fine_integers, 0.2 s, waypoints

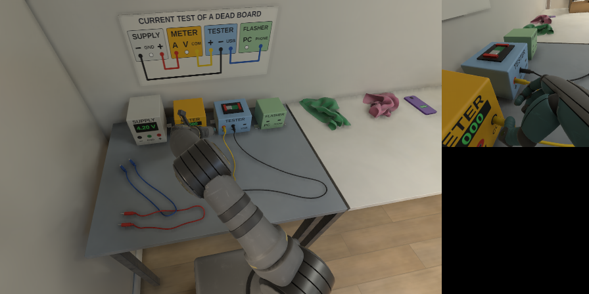R 656 101 78, 74 12 -67, 1 -99 -17, 13, tips 14 22 90, 14 57 92, 5 37 63. Base. Camera 17 145 706, 64 -12 -75, -18 -98 0
65629,10130,7814,-27271,871,-11970,1267,1391,2157,9032,1444,5676,9179,484,3693,6299,0,0,0

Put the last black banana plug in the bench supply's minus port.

63733,9962,9609,-27283,906,-11962,1288,1396,2153,9033,1436,5648,9176,478,3694,6279,1,1,-1
